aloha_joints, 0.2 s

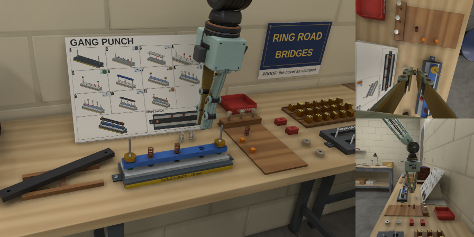R joints -16 47 88 6 42 -78, 869 265 94, 1 7 -100, -100 0 -1, 13. Torso joints 162. Camera 142 645 533, 81 -33 -48, -35 -94 6
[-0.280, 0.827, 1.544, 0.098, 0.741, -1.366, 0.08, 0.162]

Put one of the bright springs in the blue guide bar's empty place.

[-0.294, 0.781, 1.623, 0.217, 0.702, -1.444, 0.00, 0.162]
